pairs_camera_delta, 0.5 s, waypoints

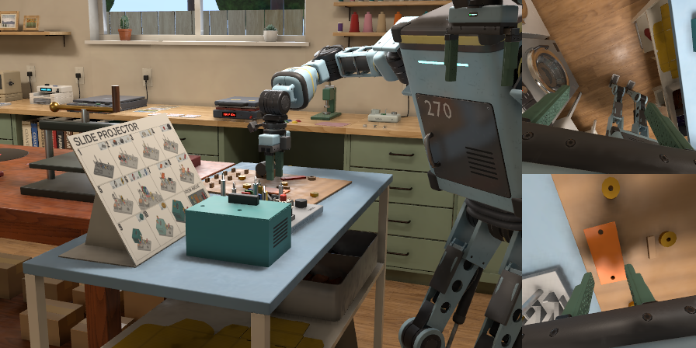R 39 1 1900, 0 98 21, 47 -19 86, 46. L 382 -171 1157, 0 98 22, -56 -18 81, 110. Base. Camera 1282, 0 -98 -22

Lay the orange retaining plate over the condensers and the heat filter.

R: position x=+0 y=+8 z=+3 rotation rx=+0.0 ry=-0.1 rz=+0.0 grip=+21 | L: position x=-1 y=+0 z=+0 rotation rx=-0.3 ry=-0.1 rz=-0.3 | base forward=+0 left=+0 turn_left=+0.0
